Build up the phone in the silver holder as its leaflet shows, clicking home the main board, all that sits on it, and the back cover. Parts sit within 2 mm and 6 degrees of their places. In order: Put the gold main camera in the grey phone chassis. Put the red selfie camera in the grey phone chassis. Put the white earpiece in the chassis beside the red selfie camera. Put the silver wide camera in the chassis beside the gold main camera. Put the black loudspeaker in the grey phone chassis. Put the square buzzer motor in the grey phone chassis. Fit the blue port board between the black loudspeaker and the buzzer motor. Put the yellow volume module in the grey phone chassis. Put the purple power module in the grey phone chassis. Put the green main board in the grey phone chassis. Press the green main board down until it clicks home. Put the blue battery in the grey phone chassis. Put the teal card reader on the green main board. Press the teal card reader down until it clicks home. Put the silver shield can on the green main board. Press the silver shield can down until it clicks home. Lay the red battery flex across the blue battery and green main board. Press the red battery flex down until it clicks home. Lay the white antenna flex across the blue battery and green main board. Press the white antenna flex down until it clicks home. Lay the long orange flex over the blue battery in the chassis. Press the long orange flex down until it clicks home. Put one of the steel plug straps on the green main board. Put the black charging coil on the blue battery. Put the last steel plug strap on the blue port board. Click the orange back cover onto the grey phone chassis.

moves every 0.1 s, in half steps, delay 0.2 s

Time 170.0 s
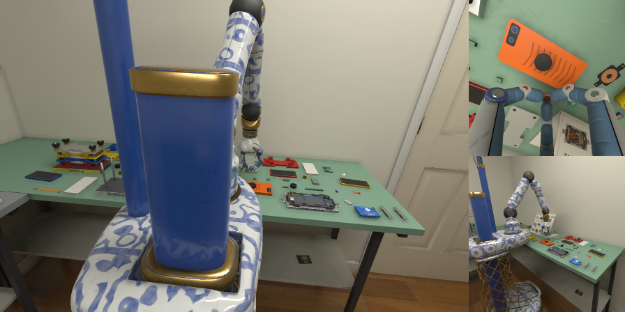C524 R515610466500600500401500513013t500486632i512507633m487507632e504475430

B501535500
B501531500
B501527499
B501523500
B501519500
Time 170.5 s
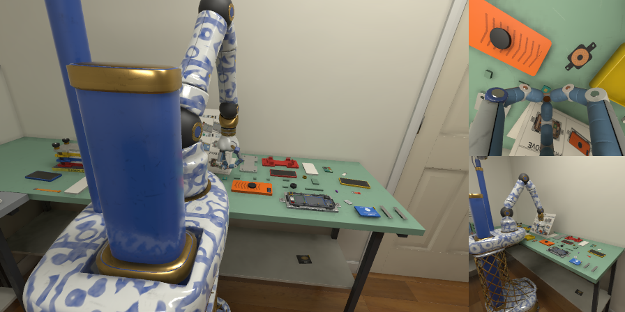C524 R495610469500600500401500513013t500486632i512507633m487507632e484475433

B500515500
B500510500
B500505500
hold
hold
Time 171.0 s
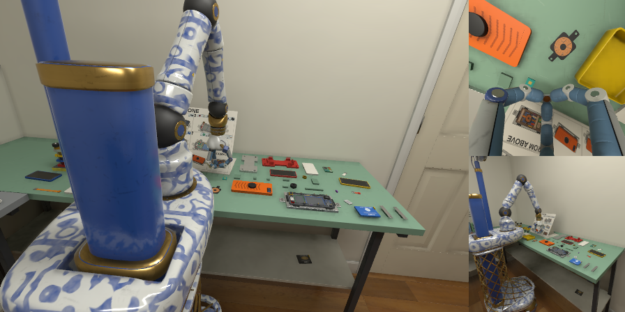C524 R486610470500600500401500513013t500486632i512507633m487507632e475475434

hold
hold
R531500487500502500500
R562500475500504500500
R589502464500508500500
